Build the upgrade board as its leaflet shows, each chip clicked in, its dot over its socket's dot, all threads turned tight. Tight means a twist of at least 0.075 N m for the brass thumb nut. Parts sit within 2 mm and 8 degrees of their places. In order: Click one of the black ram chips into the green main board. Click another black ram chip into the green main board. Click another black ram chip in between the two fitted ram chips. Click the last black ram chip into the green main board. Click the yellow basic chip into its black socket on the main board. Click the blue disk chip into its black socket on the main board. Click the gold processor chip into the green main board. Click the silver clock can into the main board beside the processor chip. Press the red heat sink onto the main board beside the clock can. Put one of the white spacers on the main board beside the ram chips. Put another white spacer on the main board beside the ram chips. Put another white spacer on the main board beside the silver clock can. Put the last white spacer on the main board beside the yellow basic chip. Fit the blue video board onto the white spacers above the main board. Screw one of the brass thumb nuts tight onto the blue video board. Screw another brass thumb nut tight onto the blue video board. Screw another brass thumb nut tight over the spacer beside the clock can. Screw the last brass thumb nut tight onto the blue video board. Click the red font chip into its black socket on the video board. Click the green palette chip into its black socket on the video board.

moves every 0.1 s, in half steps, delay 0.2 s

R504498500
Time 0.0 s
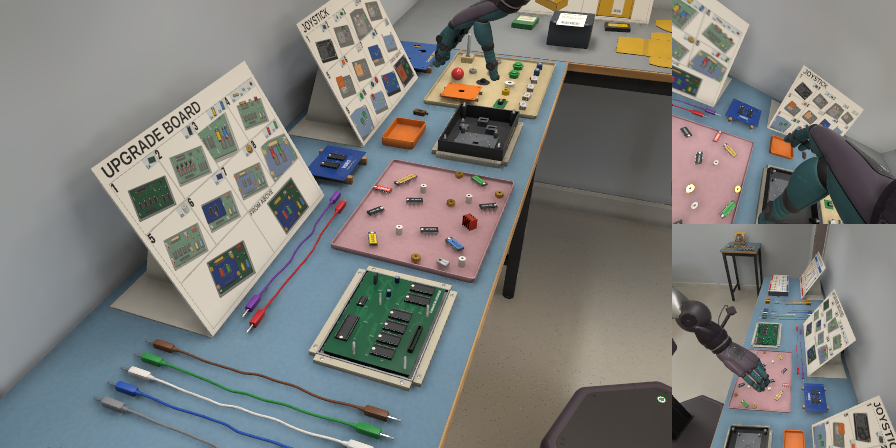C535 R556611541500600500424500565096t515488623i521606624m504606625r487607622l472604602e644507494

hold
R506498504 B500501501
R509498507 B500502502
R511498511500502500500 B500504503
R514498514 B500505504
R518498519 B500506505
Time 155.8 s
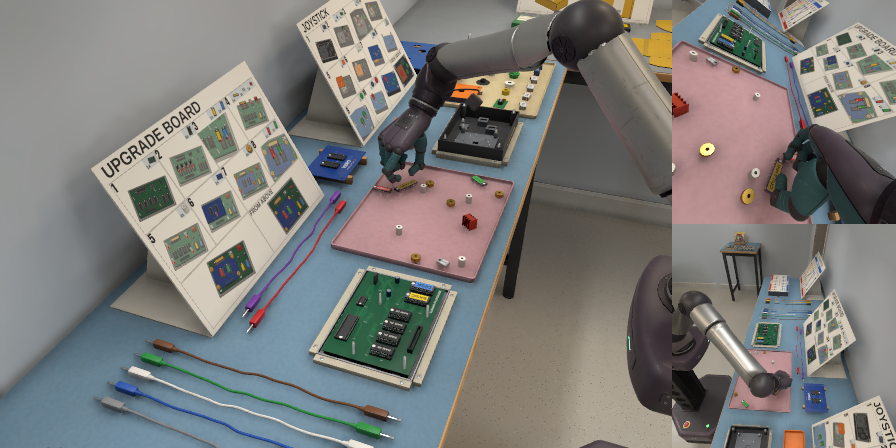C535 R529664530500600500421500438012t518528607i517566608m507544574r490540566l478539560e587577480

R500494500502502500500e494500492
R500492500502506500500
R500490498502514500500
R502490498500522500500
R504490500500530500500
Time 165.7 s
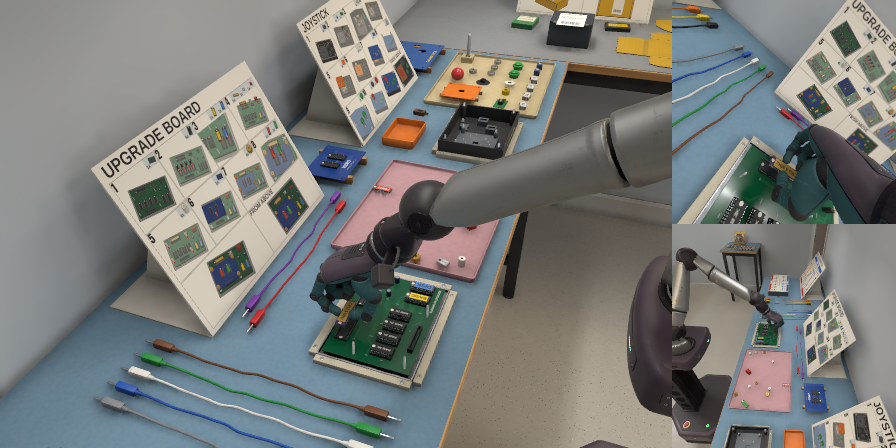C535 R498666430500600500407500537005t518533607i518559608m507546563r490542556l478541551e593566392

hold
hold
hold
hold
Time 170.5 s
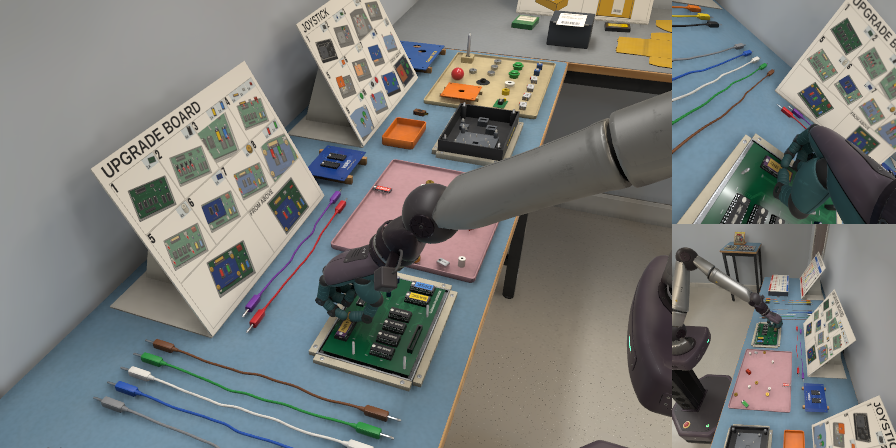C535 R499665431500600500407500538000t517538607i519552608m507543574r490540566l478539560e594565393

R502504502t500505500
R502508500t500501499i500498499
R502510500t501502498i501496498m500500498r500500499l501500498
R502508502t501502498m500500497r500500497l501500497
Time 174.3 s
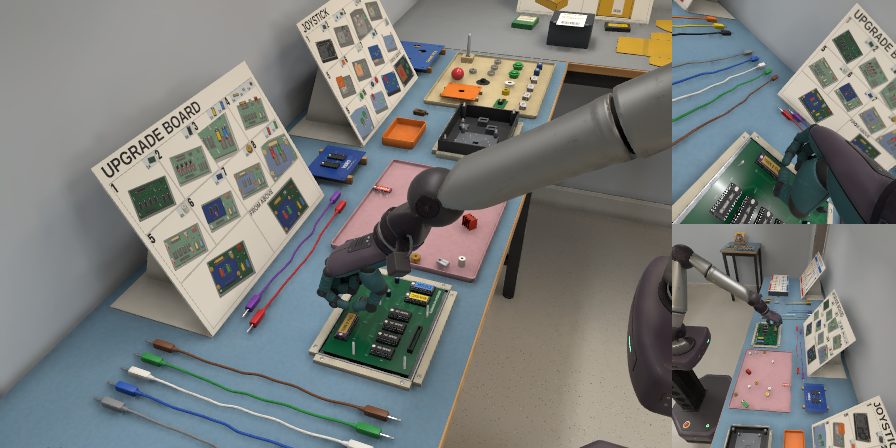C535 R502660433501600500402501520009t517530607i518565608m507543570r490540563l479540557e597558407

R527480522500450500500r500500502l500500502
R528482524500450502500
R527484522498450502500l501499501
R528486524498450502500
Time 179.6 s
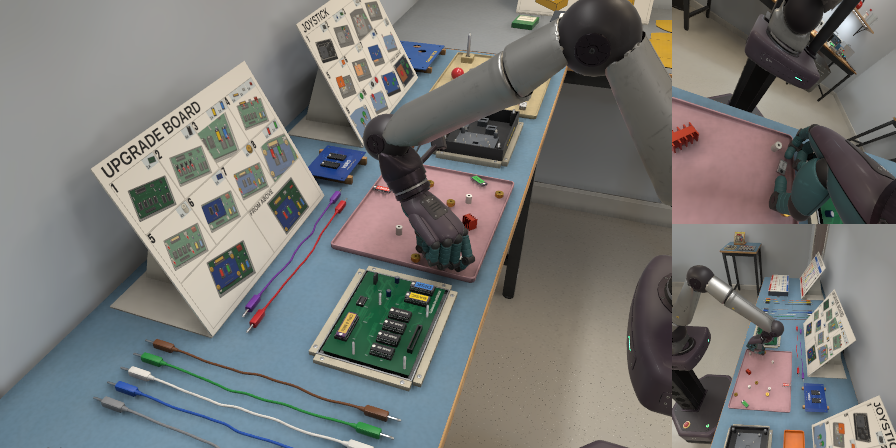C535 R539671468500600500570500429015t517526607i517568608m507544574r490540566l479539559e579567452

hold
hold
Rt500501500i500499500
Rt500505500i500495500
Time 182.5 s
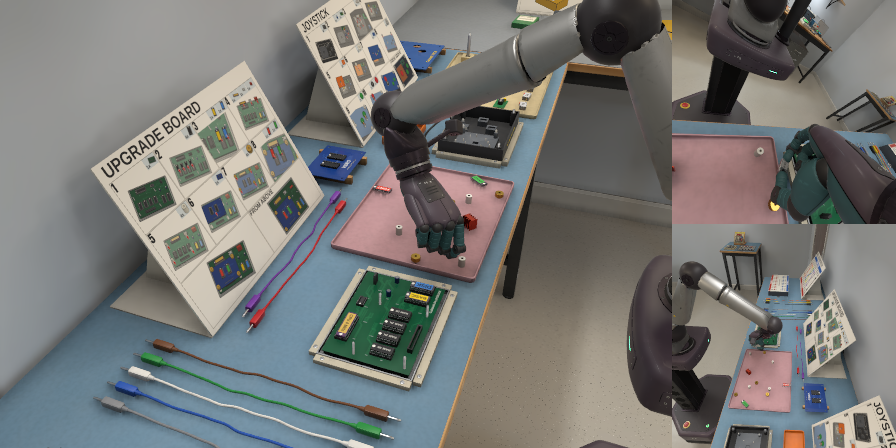C535 R536660466500600500541500409007t518531606i518561608m507545566r490541558l478541553e585563451

R489484491498550500500e517488489
R487486491498548502500
R487488491500548500500
R490488493500548500500
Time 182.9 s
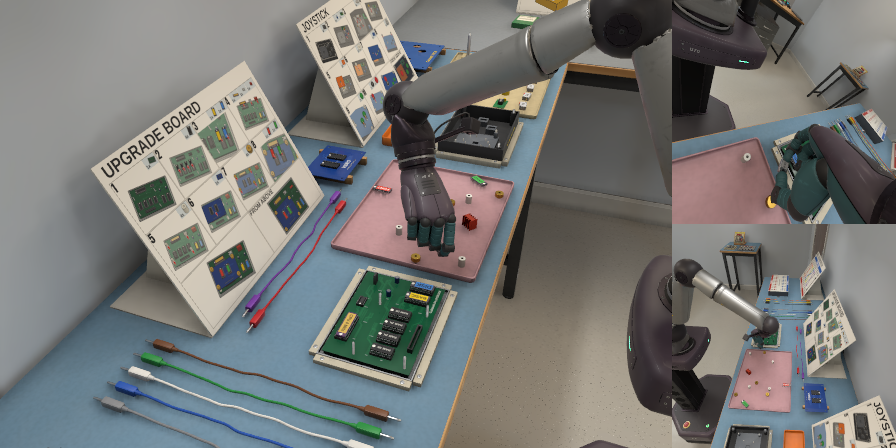C535 R534658464500600500515500401007t518531606i518561608m507545566r490541558l478541553e588561450

R490488493500550500500
R489490491500550502500
R489492491500550502500
R489492491500548502500
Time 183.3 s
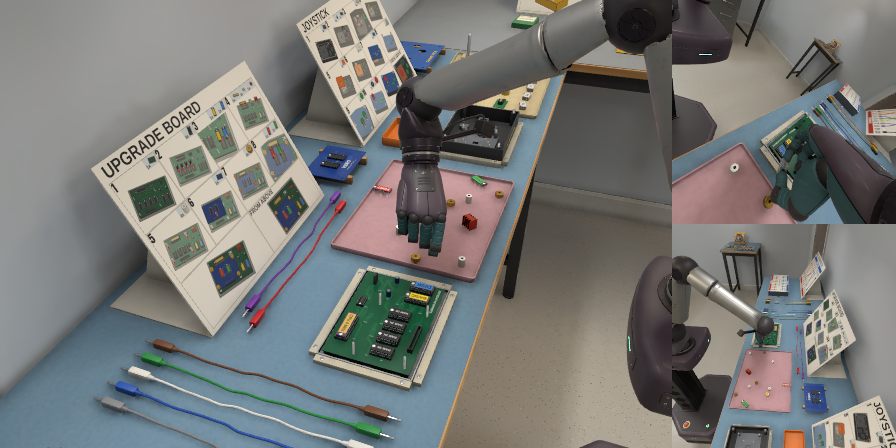C535 R532657463500600500490500400007t518531606i518561608m507545566r490541558l478541553e592558448

R489492491500548500500
R489492491500548500500
R489492491500548500500
R489492491500550500500
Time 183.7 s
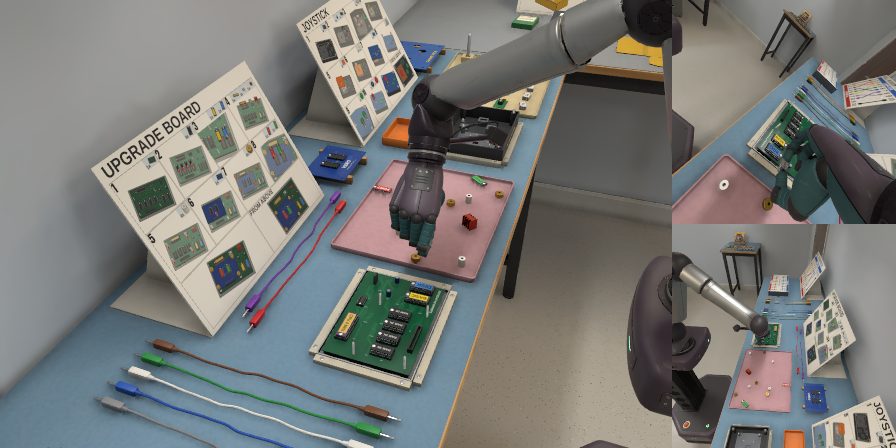C535 R530656462500600500464500407007t518531606i518561608m507545566r490541558l478541553e596556446

R489492491500550502500
R489494491500550502500
R489494491500548502500
R489496491500548500500
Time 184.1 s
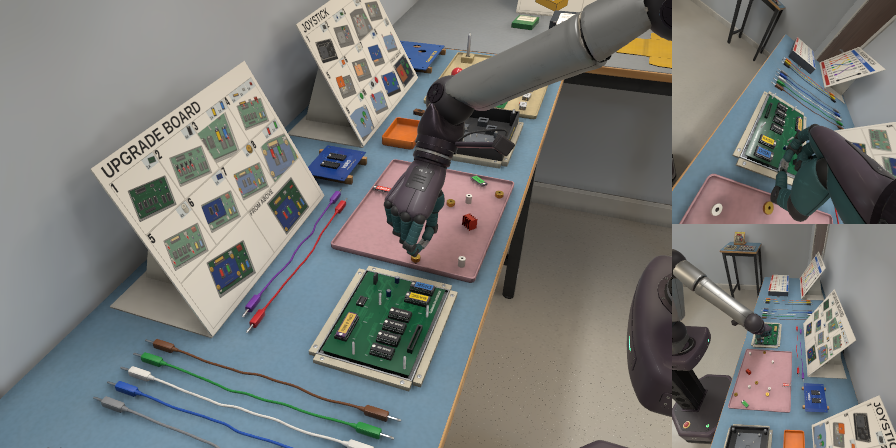C535 R528655460500600500439500420007t518531606i518561608m507545566r490541558l478541553e601553443

R489496491500548500500
R489496491500550500500
R489496491500550502500
R490496493500550502500
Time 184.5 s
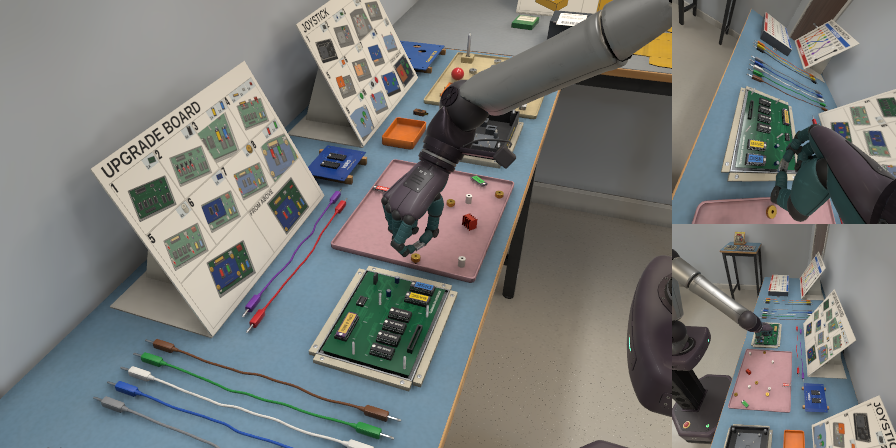C535 R526654459500600500420500440007t518531606i518561608m507545566r490541558l478541553e606551439

R490496493500548502500
R489496491500548500500
R489496491500548500500
R489496491500548500500
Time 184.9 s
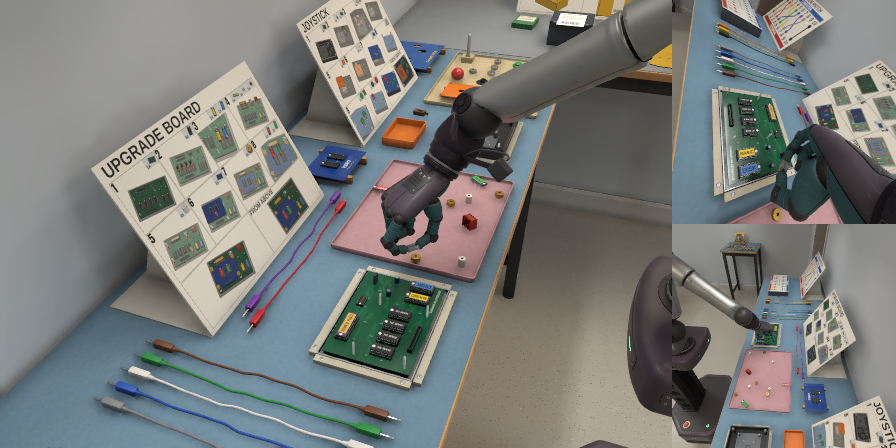C535 R524654457500600500407500464007t518531606i518561608m507545566r490541558l478541553e610549436

R489498491500550500500
R489498491502550500500t499501499i500495497r500501500
R489498491502550500500e506498468
R487498491500548500500
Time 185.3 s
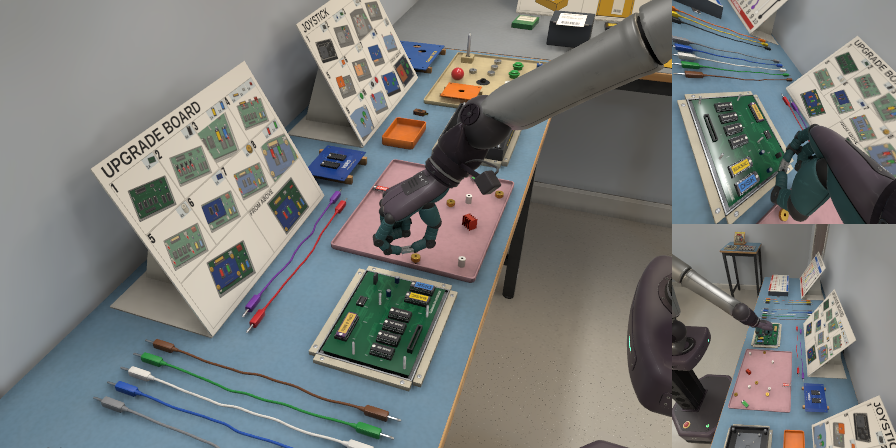C535 R522654455501600500400501494007t518531606i518561608m507545566r490542558l478541553e613549433

R487498491500548502500
R487500491500550502500
R489500491500550502500
R489500491500550500500
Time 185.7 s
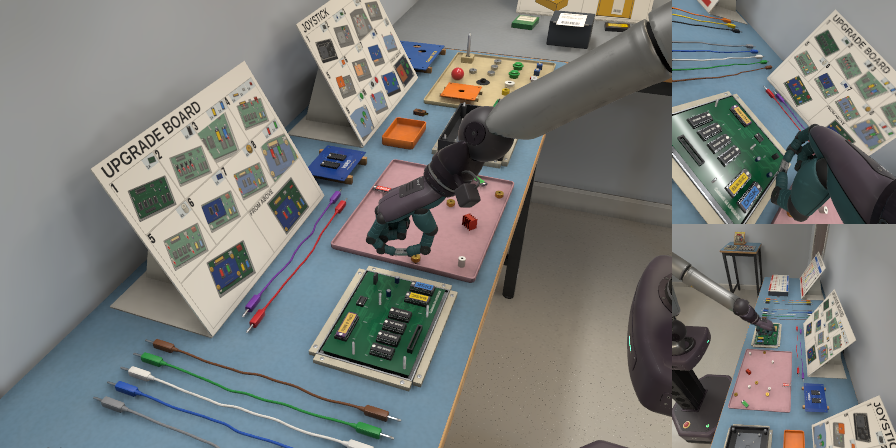C535 R520654454500600500402500518007t518531607i518561608m507545566r490542558l478541553e613549427

R487500491500550500500
R487500491500550500500
R487498491500550502500
R489498491500550502500
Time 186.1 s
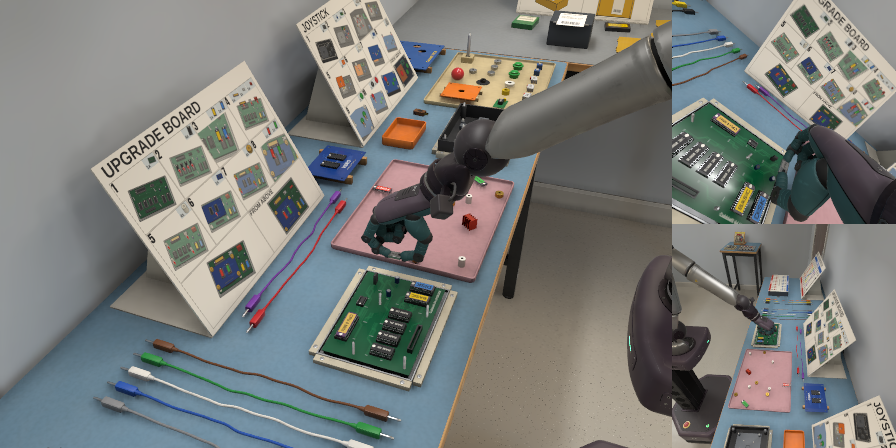C535 R517654452501600500412501547007t518531607i518561608m507545566r490542558l478541553e609551414

R487498491500550502500
R487500491500550500500
R487502491500550500500
R489502491502550500500
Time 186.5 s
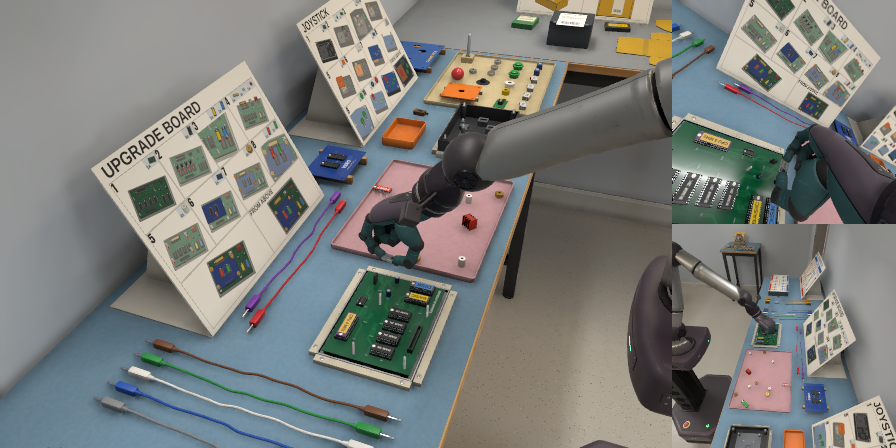C535 R515654451500600500426500567007t518531607i518561608m507545566r490542558l478541553e604559397

R489502491502548500500
R489504491502548500500
R490504493500548500500e462576432
R490506493500550500500e460576442
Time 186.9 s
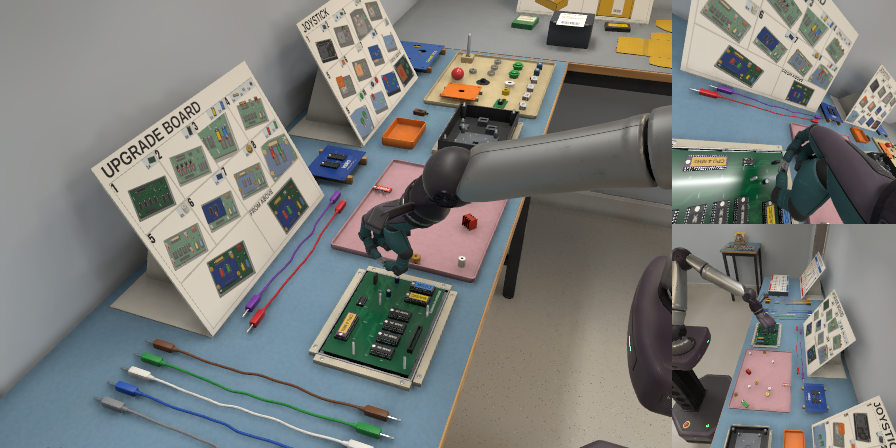C535 R513655449500600500450500587007t518531607i518561608m507545566r490542558l478541553e599569383

R489506491500550500500
R490506493500550500500
R490508493500548500500
R490508493500548500500
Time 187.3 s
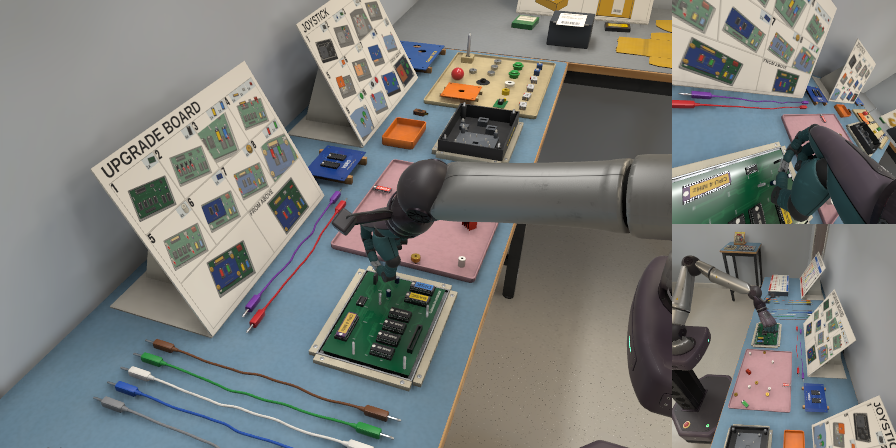C535 R511656448500600500473500596007t518531607i518561608m507545566r490542558l478541553e593581374

R490508493500548500500
R489510491500548500500
R490512493500550500500
R487514491500550500500
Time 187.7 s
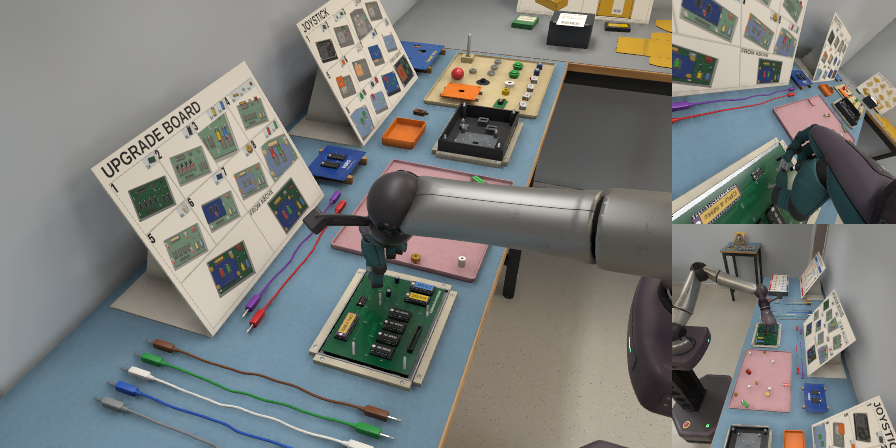C535 R509658446500600501499499600007t518531607i518561608m507545566r490542558l478541553e586590372

R488516493500548500500
R490520493498544500500
R492522495498540500500
R496528496500532500500
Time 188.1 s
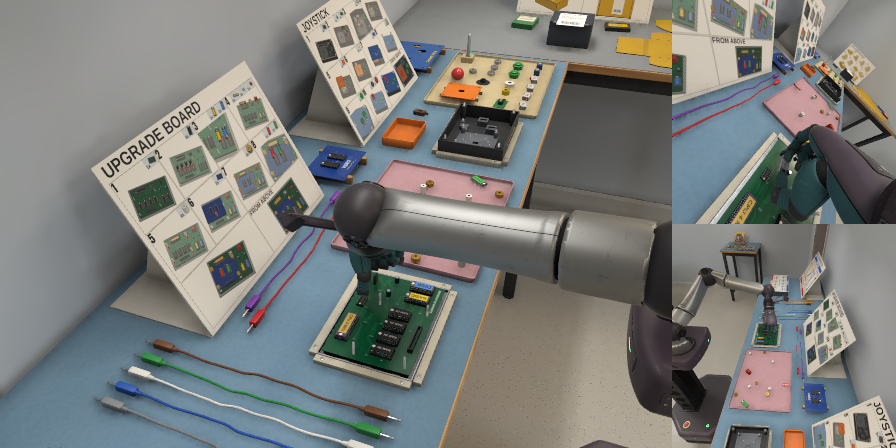C535 R507660445500600501526499596007t518531607i518561608m507545566r490542558l478541553e578597373

R498530496500524500500
R500528498
R500520500
Re494514498
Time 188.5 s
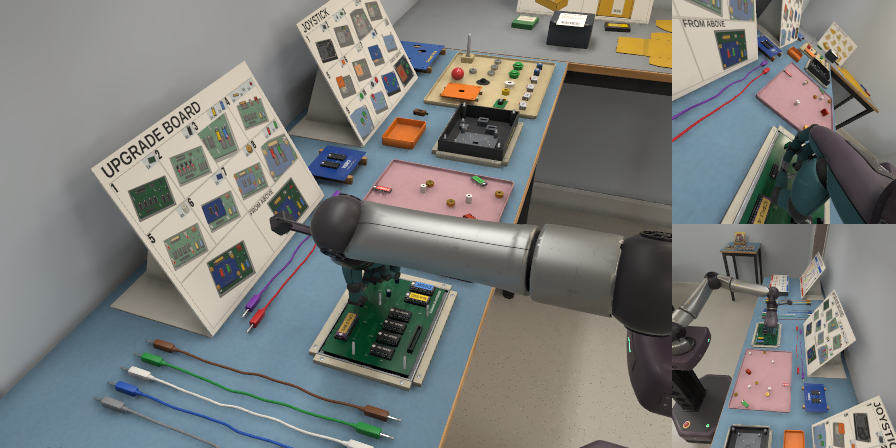C535 R505666444500600501541499591007t518531607i518561608m507545566r490542558l478541553e574602375

hold
R502502500
R502500500
hold
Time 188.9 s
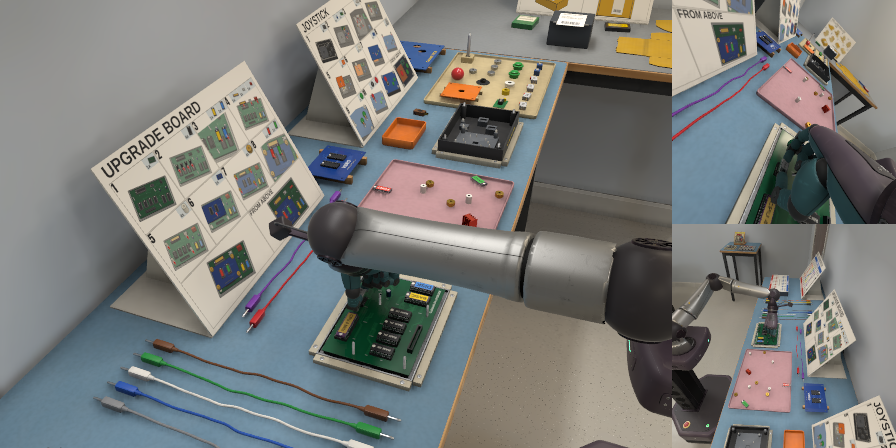C535 R505667444500600500542500591007t518531607i518561608m507545566r490542558l478541553e573604375

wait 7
R504500502
R504502502498500500500
R504504500
R504504500
R504504500
R504504502
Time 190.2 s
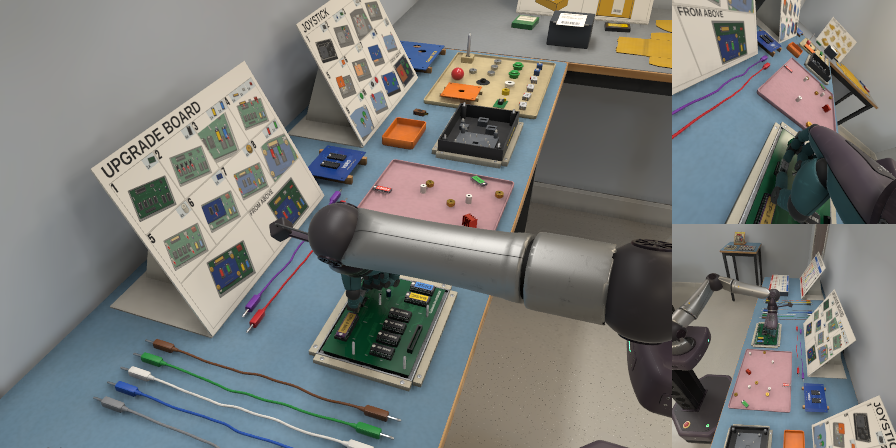C535 R505667444500600500541500591007t518531607i518561608m507545566r490542558l478541553e573604375

R502504502
hold
R502502500
hold
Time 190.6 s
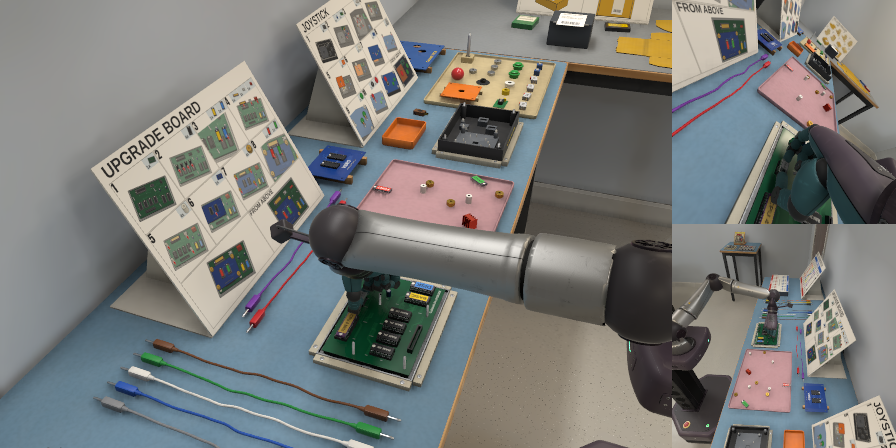C535 R506668444500600500541500591007t518531607i518561608m507545566r490542558l478541553e573604374

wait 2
Ri501497499
Rt500501500i500499500
Rt500499500i500501500
Rt500496501i500503500
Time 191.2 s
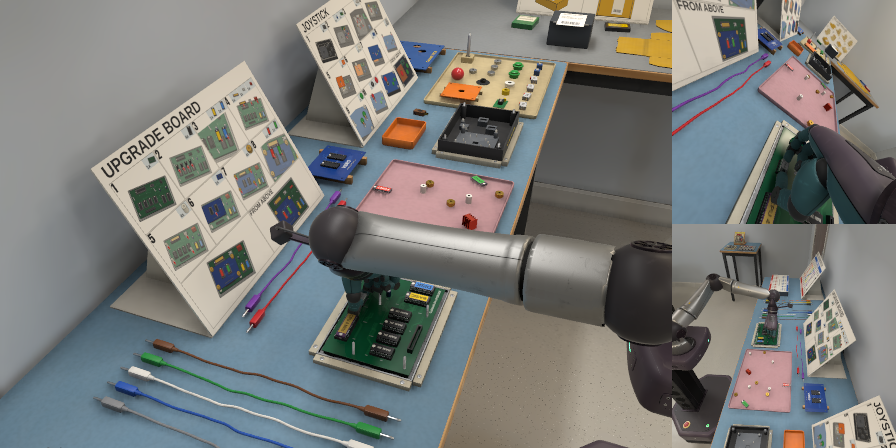C535 R506668444500600500542500591007t518531607i518561608m507545566r490542558l478541553e573604374

Rt500495501i500503499
Rt500496500
hold
hold
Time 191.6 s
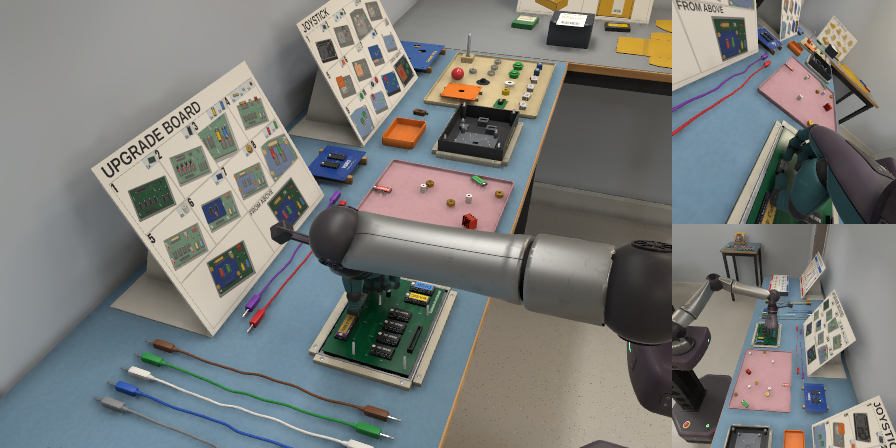C535 R506668444500600499542500591012t518527606i518565607m507545566r490542558l478541553e573604374

R502498500
R502492502t500498500
R502486502
R502482502i500501500
R502482502t500501500m500499504r500500502l500500502
Rt500502500m500500505l501497503
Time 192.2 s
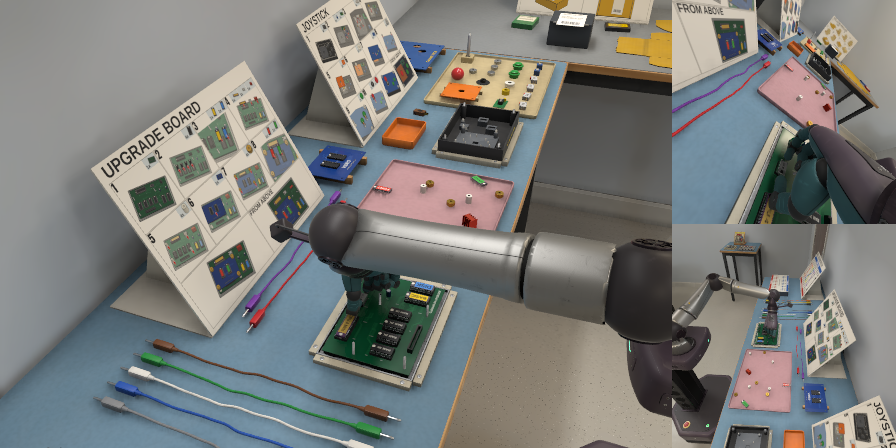C535 R506667444500600499542500591014t518526606i518565607m507545566r490542558l478541553e573603375

R502492502m500500506r500497504l501498504
R502494500m499500505r500498504l500499502
R502494500t500505500i500496500m499499504r500499506l500500504
hold
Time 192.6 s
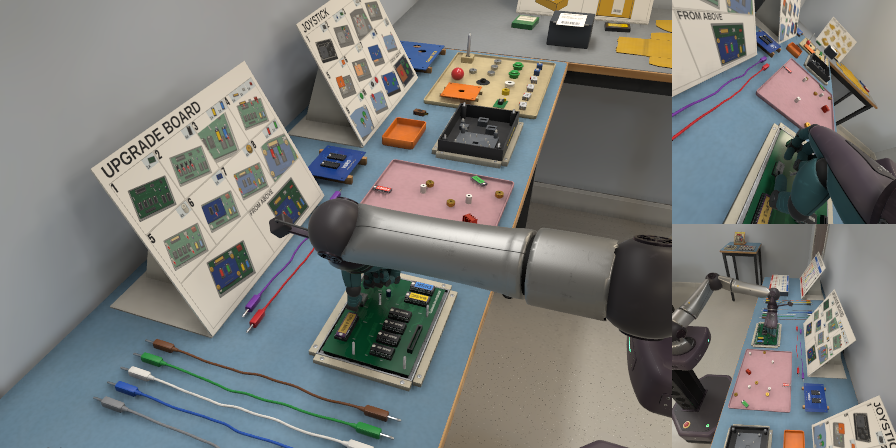C535 R506665444500600500542500591012t518528606i518566607m506544573r490540563l478539556e573603375

Ri500496500m500500501
Rt500502500i500495500
Rt500502500
Rt500502500i501495500
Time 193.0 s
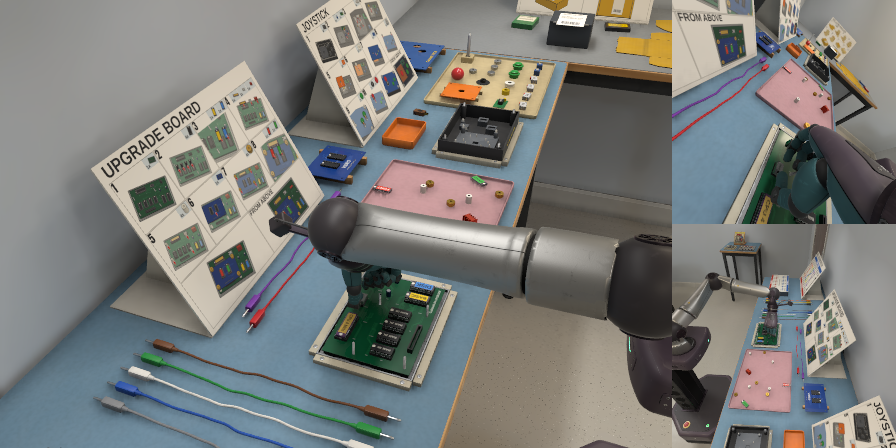C535 R505665444500600500542500591005t518532606i518561608m506543574r490540566l478539559e573602375

Rt500503500i501495500
Rt500503500i501495500
Rt500503500i500495500
Rt500503500i500495500
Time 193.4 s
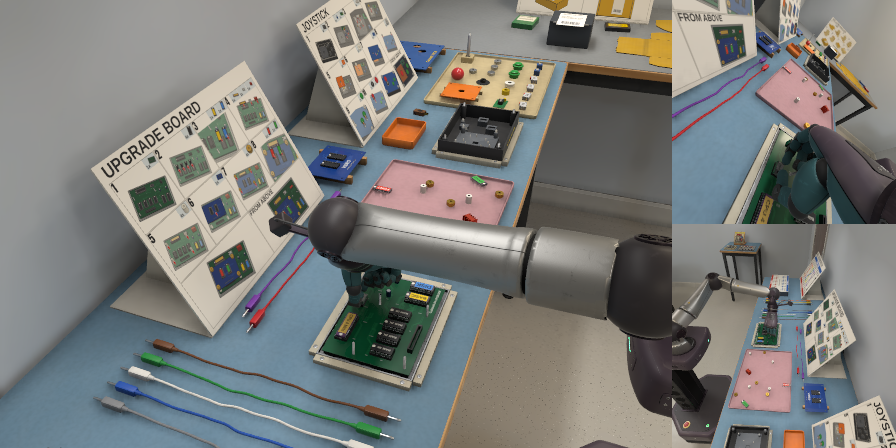C535 R505665444500600500542500591000t518536607i519555608m506544574r490540566l478539559e573602375

Rt500503500
Rt500503500
Rt500504500
R502502502t500505500
R502506502t500501499i500498499
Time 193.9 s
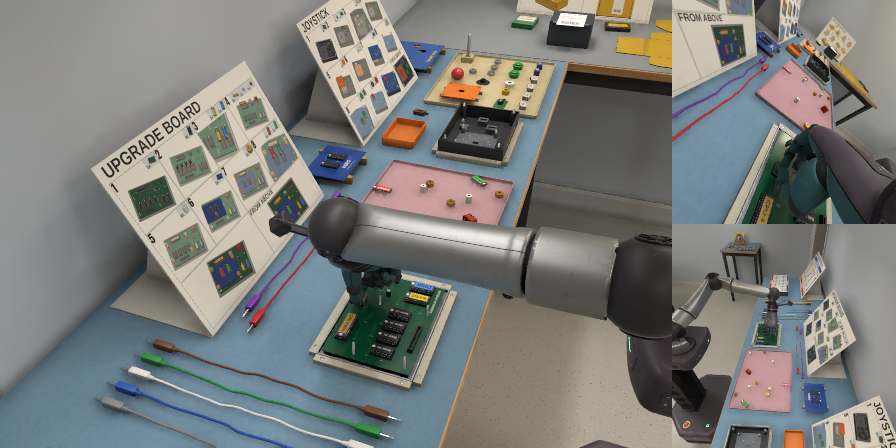C535 R505665444500600500542500591000t518539607i519552608m506544574r490540566l478539559e573602375

R502510500t500502498i501497498m500500498r500500498l501500498
R502508500m500500497r500500497
R502506504m500500497l501500497
Rm500500497r500500497
